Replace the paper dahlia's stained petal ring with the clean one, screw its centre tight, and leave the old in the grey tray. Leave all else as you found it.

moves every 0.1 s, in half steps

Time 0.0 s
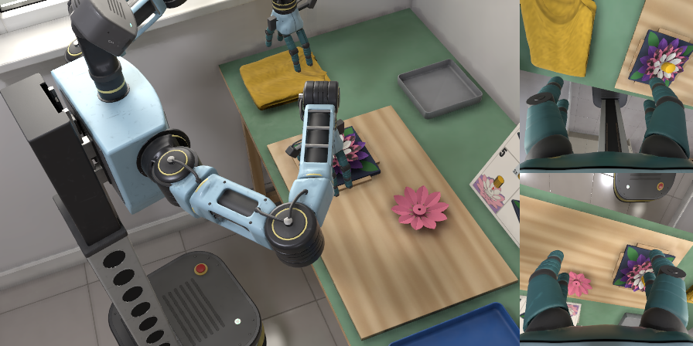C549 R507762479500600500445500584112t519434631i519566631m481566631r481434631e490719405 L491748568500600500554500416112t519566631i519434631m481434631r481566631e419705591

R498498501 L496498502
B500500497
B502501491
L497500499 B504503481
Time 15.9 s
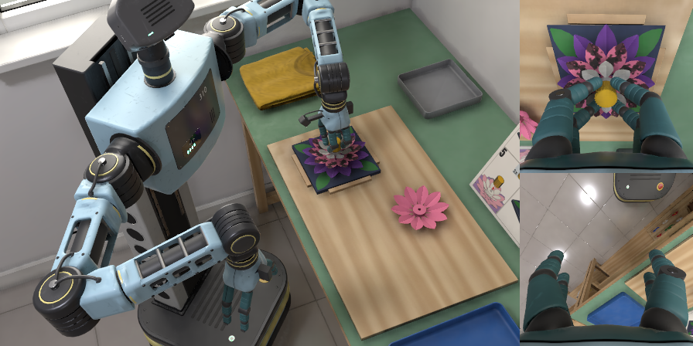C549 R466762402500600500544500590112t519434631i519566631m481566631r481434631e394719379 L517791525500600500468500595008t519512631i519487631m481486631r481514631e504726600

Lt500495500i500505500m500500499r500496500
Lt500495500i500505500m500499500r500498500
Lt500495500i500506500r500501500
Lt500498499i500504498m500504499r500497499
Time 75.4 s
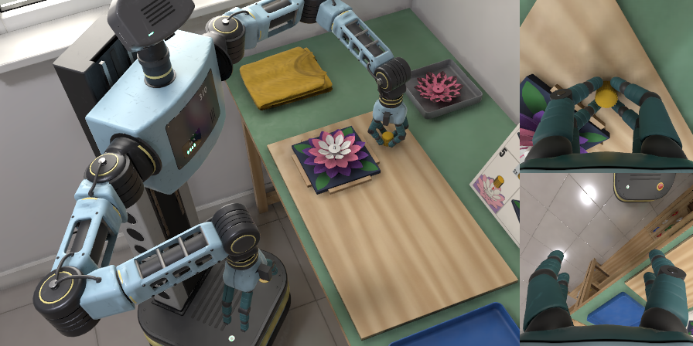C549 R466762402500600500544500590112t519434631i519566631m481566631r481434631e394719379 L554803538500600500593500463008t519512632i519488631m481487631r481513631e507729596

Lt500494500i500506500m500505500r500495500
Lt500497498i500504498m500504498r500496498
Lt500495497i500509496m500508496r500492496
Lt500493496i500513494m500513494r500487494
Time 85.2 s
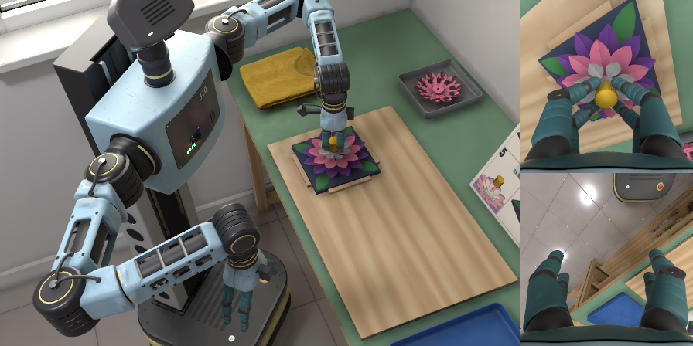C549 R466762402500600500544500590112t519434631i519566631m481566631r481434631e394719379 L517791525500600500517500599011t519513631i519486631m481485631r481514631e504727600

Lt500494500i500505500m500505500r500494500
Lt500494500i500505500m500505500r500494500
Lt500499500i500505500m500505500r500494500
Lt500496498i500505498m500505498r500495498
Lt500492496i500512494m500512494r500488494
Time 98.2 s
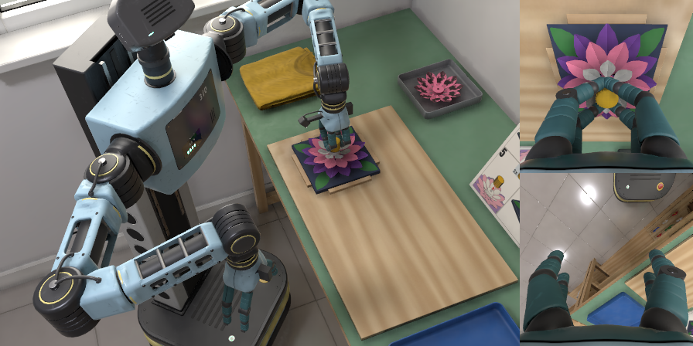C549 R466762402500600500544500590112t519434631i519566631m481566631r481434631e394719379 L517791525500600500469500595000t520502628i519494631m481493630r481509630e504725600

L499498503500488500500t499508501i500498498m500498499r500500498
L498498501500476500500t499514502i500489500m500490501r500508500
L498498501500438500500t499515503i500488501m500489501r500509501
L498498501500396500500t499513502i500488501m500489501r500510501
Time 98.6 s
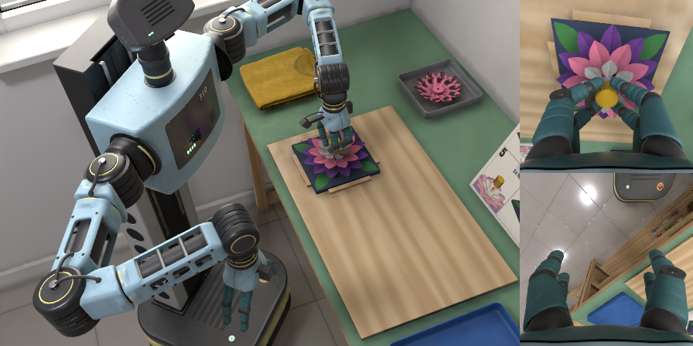C549 R466762402500600500544500590112t519434631i519566631m481566631r481434631e394719379 L517791525500600500456500590012t519514630i519486631m481486630r481514630e504725600

L498500501500366500500t499505501i500494501m500494501r500506501
L498500501500354500500t500501500i500498500m500499500r500502500
L499500503500350500500t500498500i500501500m500501500r500499500
L499500503500348500500e500500500
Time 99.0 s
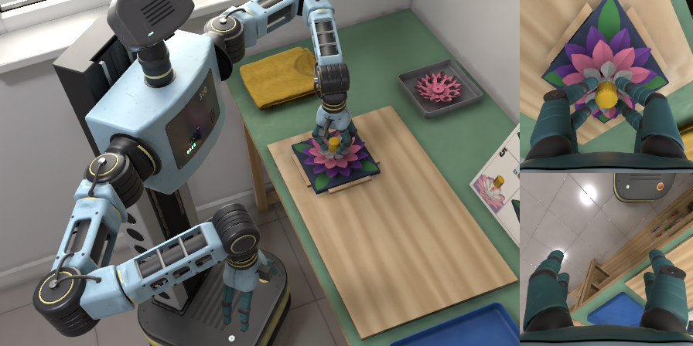C549 R466762402500600500544500590112t519434631i519566631m481566631r481434631e394719379 L517791525500600500405500531022t519519631i519481631m481481631r481519631e504726600

L498500501500348500500
L498498501499348498500
L498498501500348500500
L498498501500346500500
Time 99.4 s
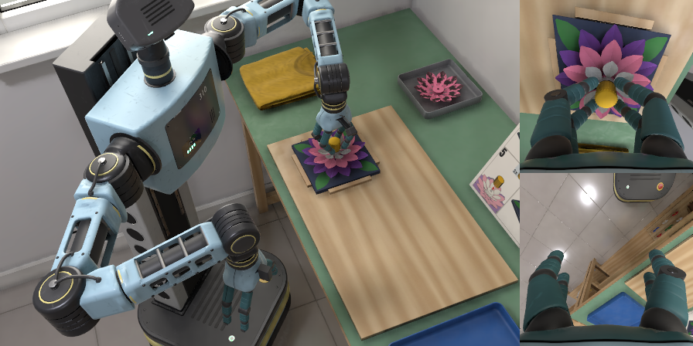C549 R466762402500600500544500590112t519434631i519566631m481566631r481434631e394719379 L517791525500600500415500447020t519518631i519482631m481482631r481518631e504726600

L498500501500346500500e502498499
L498500501500348500500
L498500501499348498500
L498498501500348500500
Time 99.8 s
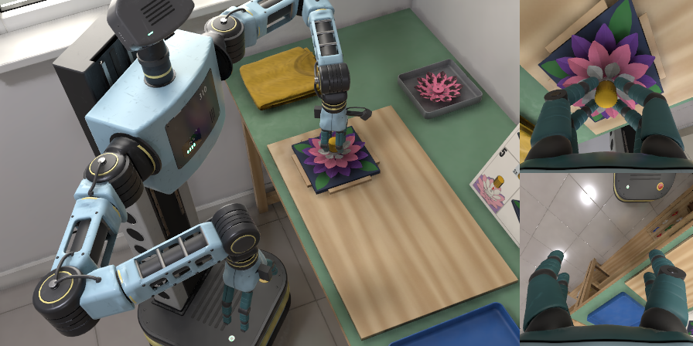C549 R466762402500600500544500590112t519434631i519566631m481566631r481434631e394719379 L517791525500600500487500401020t519518631i519482631m481482631r481518631e504726600

L498500501500348500500
L498500501500348500500
L498500501500348500500e503498497
L498498501500348500500
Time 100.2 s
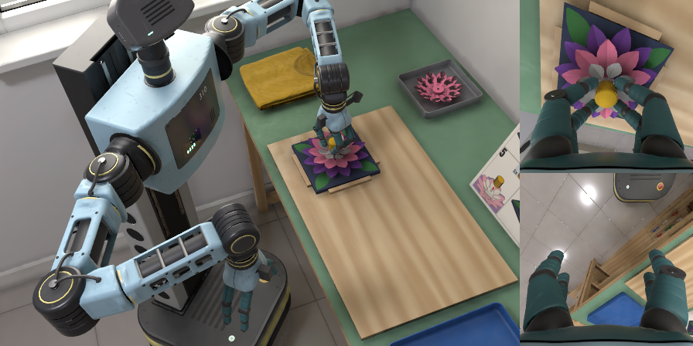C549 R466762402500600500544500590112t519434631i519566631m481566631r481434631e394719379 L517791525500600500568500427020t519518631i519482631m481482631r481518631e504727600

L498498501500348500500
L498498501500348500500
L498500501500346500500
L498500501500346500500
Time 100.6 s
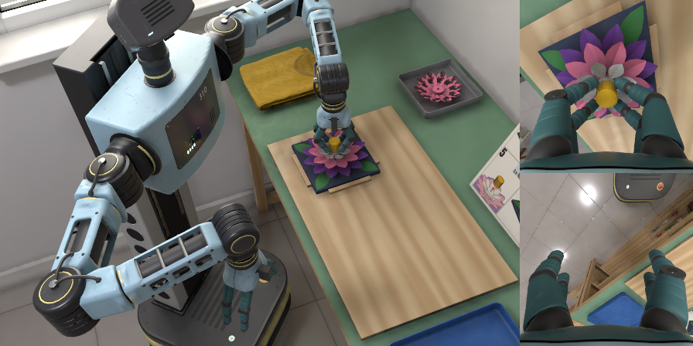C549 R466762402500600500544500590112t519434631i519566631m481566631r481434631e394719379 L517791525500600500600500506020t519518631i519482631m481482631r481518631e504727600

L498500501500348500500e503500497
L498500501500348500500
L500498500500348500500
L498500501498356501500
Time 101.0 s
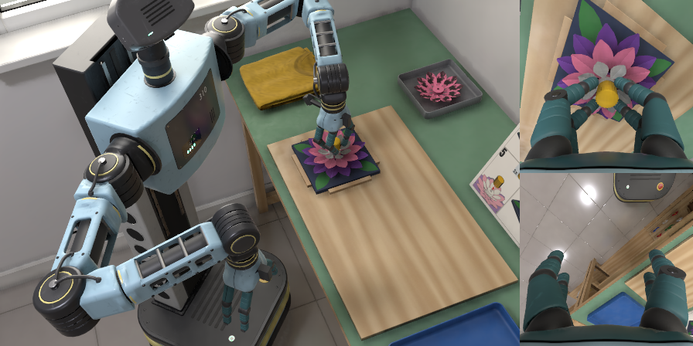C549 R466762402500600500544500590112t519434631i519566631m481566631r481434631e394719379 L517791525501600500559499581020t519518631i519482631m481482631r481518631e504727600

L499500503498396501500
hold
hold
L498498501500494500500
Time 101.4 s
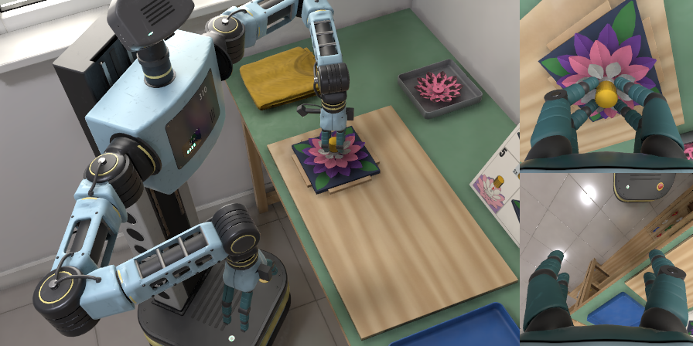C549 R466762402500600500544500590112t519434631i519566631m481566631r481434631e394719379 L517791525500600500518500598020t519518631i519482631m481482631r481518631e503727600

hold
hold
L498500501
Lt500495500i500505500m500505500r500496500
hold
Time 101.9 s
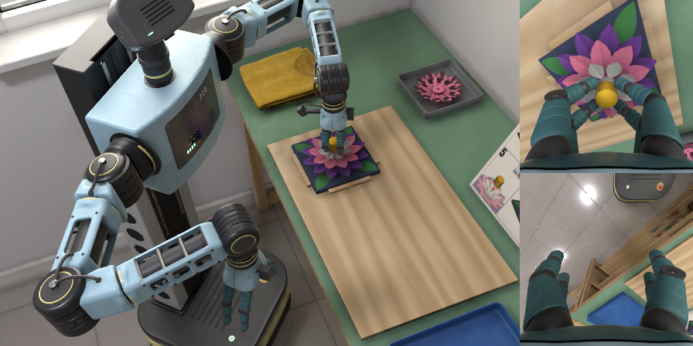C549 R466762402500600500544500590112t519434631i519566631m481566631r481434631e394719379 L517791525500600500517500599018t519517631i519483631m481482631r481517631e504727600

Lt500495500i500505500m500505500r500495500
Lt500495500i500505500m500505500r500495500
Lt500495500i500505500m500505500r500496500
Lt500497500i500505500m500505500r500495500
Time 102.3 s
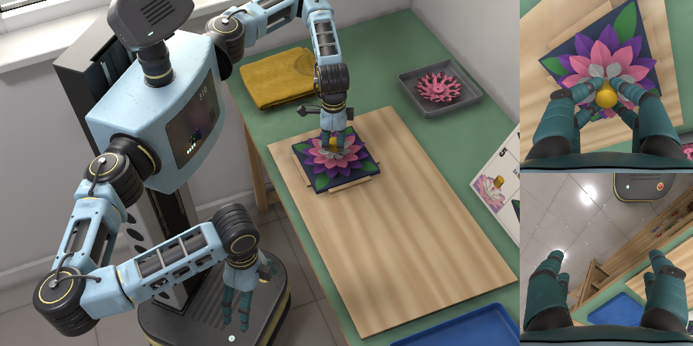C549 R466762402500600500544500590112t519434631i519566631m481566631r481434631e394719379 L517791525500600500517500599006t519511631i519488631m481488631r481512631e504727600

Li500502499m500502499r500498499
Lt500494497i500508496m500508496r500492496
Lt500490495i500515493m500515493r500485493
Lt500487494i500518491m500519491r500481491
L498498501500528500500t500490495m500518491
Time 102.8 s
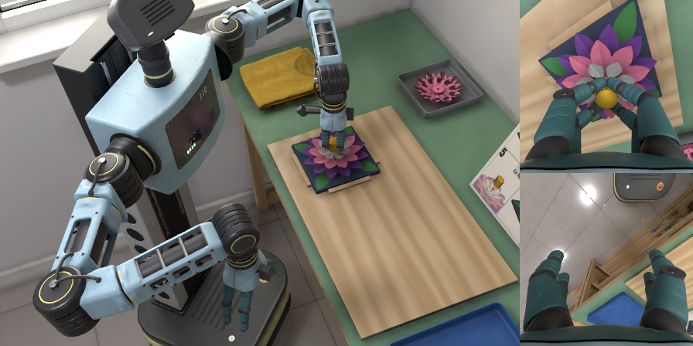C549 R466762402500600500544500590112t519434631i519566631m481566631r481434631e394719379 L517791525500600500517500599000t519506629i519493630m481491630r481509630e504727600

L498498501500574500500t499493496i500513493m500514493r500486493e502496499
L498498501500618500500t499495498i500511495m500511495r500489495
L498498501500642500500t499494498i500512495m500512495r500488495
L498498501500652500500t499493497i500514493m500513493r500486493
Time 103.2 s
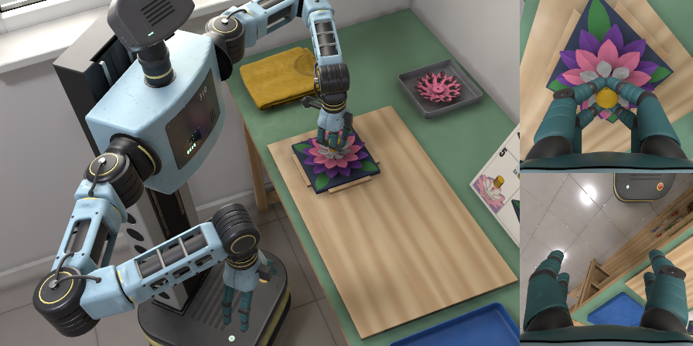C549 R466762402500600500544500590112t519434631i519566631m481566631r481434631e394719379 L517791525500600500565500576000t520506629i519493630m481492630r481508630e504727600

L498498501500654500500t499491496i500516492m500515492r500484492e503492501
L498498501500654500500i500517491m500516491r500483491
L498498501499654498500t499491496
L498498501499654498500
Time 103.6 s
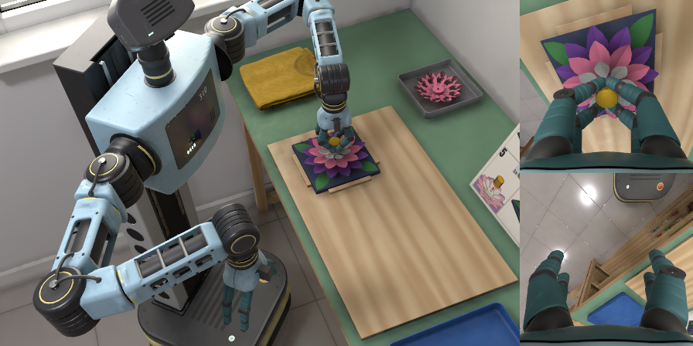C549 R466762402500600500544500590112t519434631i519566631m481566631r481434631e394719379 L517791525500600500600500498000t520505629i519493630m481493630r481508630e504726600

L498498501499654498500
L498498501500654500500
L498498501500654500500
L498498501500654500500
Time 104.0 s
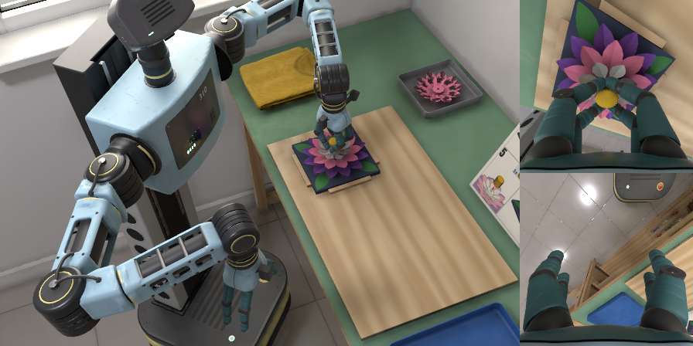C549 R466762402500600500544500590112t519434631i519566631m481566631r481434631e394719379 L517791525500600500561500421000t520505629i519493630m481493630r481508630e504727600

L498498501500654500500e502494499
L498498501500654500500
L498498501500654500500
L498498501500654500500
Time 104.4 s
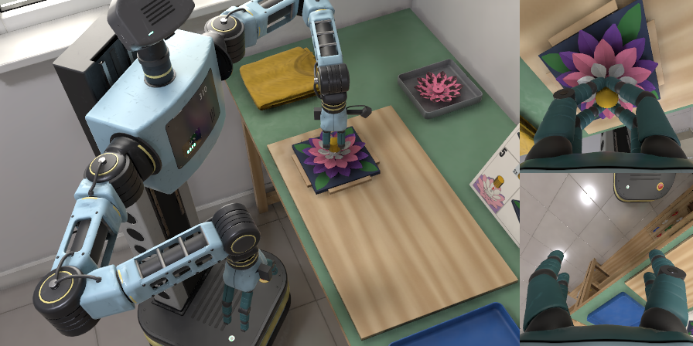C549 R466762402500600500544500590112t519434631i519566631m481566631r481434631e394719379 L517791525500600500478500402000t520505629i519493630m481494629r481508630e504726600

L498498501500656500500
L497498499500656500500
L497498499500656500500e503492501
L496498500500628500500
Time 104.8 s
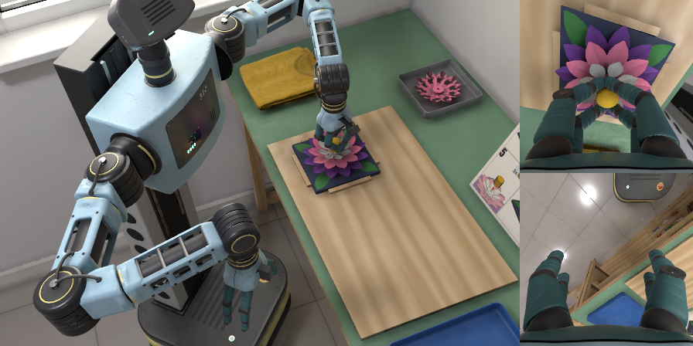C549 R466762402500600500544500590112t519434631i519566631m481566631r481434631e394719379 L517791525501600500410501456000t521502628i519491630m481498628r481506629e504726600

L496498500501582502500
L496498500501538502500
hold
hold
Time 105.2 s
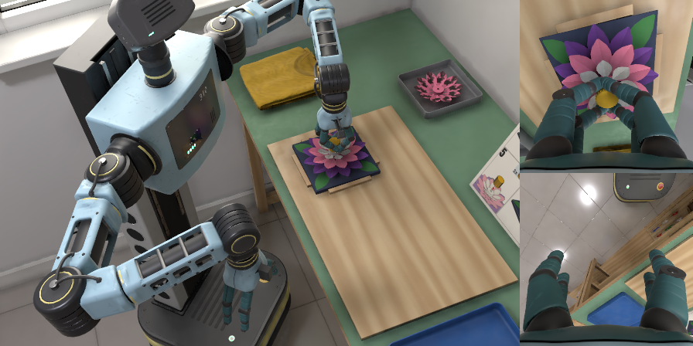C549 R466762402500600500544500590112t519434631i519566631m481566631r481434631e394719379 L517791525500600500401500490000t521498626i519491630m481499627r481509630e504725600

hold
Lm500509495r500482492
L496496500t498509503i500507496m500498500r500494497
L496494500t498529506i500484502m500476505r500516502
L496490500t499541505i500468501m500460504r500532501
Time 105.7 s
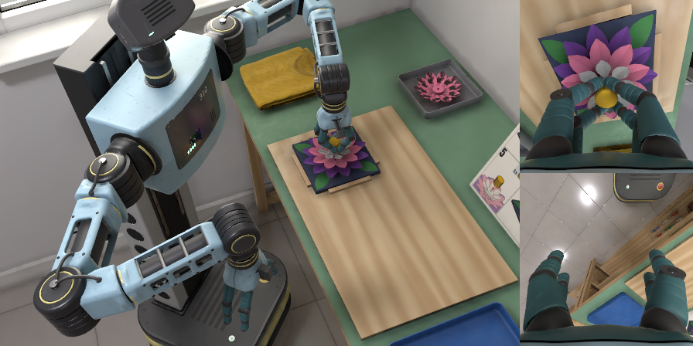C549 R466762402500600500544500590112t519434631i519566631m481566631r481434631e394719379 L517791525500600500401500490013t520513631i519485631m481492629r481515631e504725600

L498474501t499538503i500466500m500456503r500531500
L499454498t499522499m500469500
L490428489t499509499i500489499m500487499r500510499
L477412475i500497500m500497500
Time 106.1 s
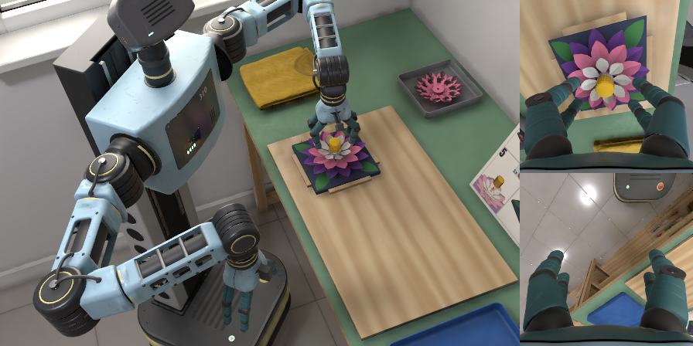C549 R466762402500600500544500590112t519434631i519566631m481566631r481434631e394719379 L516783524500600500400500490070t519543631i519457631m481456631r481542631e504724600

L458404451m500501500
L443408434
L444424436
L455444450
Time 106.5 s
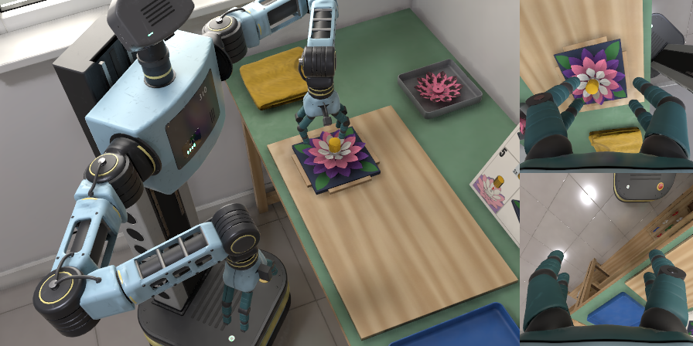C549 R466762402500600500544500590112t519434631i519566631m481566631r481434631e394719379 L508768514501600500400501490070t519543631i519457631m481457631r481543631e510719592

L471468471
hold
hold
hold
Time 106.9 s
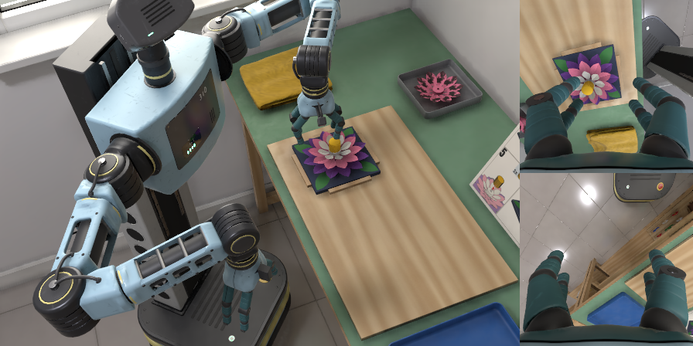C549 R466762402500600500544500590112t519434631i519566631m481566631r481434631e394719379 L506766512500600500400500490070t519543631i519457631m481457631r481543631e513718587

hold
hold
L498498501
hold
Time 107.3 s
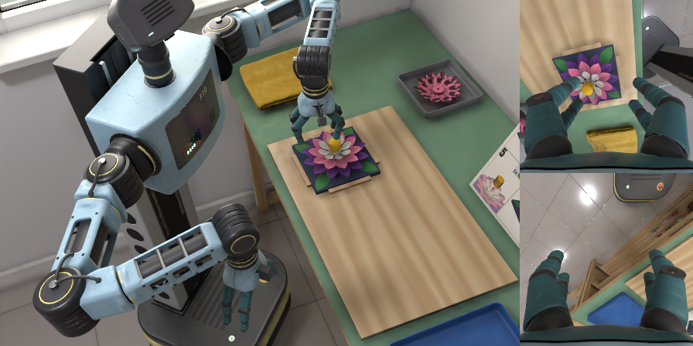C549 R466762402500600500544500590112t519434631i519566631m481566631r481434631e394719379 L506766512500600500400500490070t519543631i519457631m481457631r481543631e513718587

hold
hold
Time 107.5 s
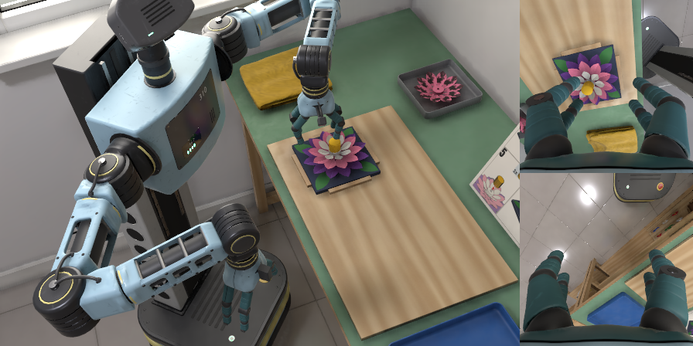C549 R466762402500600500544500590112t519434631i519566631m481566631r481434631e394719379 L506766512500600500400500490070t519543631i519457631m481457631r481543631e513718587

L498500501
done
